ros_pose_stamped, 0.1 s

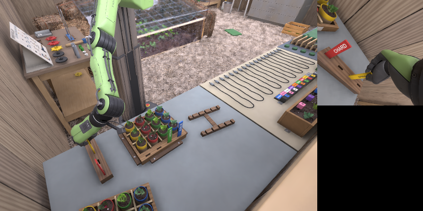R 271 -684 945, -43 13 -90, -37 -93 5, 0, tips 15 38 124, 24 53 125, 6 53 125, -10 40 62. Base. Camera 711 -844 1485, -38 61 -69, 86 52 -2
pose: {position: {x: 0.2705, y: -0.6838, z: 0.9453}, orientation: {x: -0.955, y: 0.189, z: 0.227, w: 0.021}}
gripper: {position: 0.0004}
thumb: {thumb_x: 0.0151, thumb_y: 0.0376, thumb_z: 0.1240}
index: {index_x: 0.0240, index_y: 0.0529, index_z: 0.1252}
middle: {middle_x: 0.0055, middle_y: 0.0531, middle_z: 0.1249}
ring: {ring_x: -0.0098, ring_y: 0.0404, ring_z: 0.0622}
base: {forward: 0.0000, left: 0.0000, turn_left: 0.000}

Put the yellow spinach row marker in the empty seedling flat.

pose: {position: {x: 0.2716, y: -0.6837, z: 0.9568}, orientation: {x: -0.953, y: 0.193, z: 0.232, w: 0.023}}
gripper: {position: 0.0000}
thumb: {thumb_x: 0.0162, thumb_y: 0.0490, thumb_z: 0.1202}
index: {index_x: 0.0226, index_y: 0.0466, index_z: 0.1226}
middle: {middle_x: 0.0052, middle_y: 0.0471, middle_z: 0.1222}
ring: {ring_x: -0.0098, ring_y: 0.0404, ring_z: 0.0592}
base: {forward: 0.0001, left: 0.0000, turn_left: 0.000}
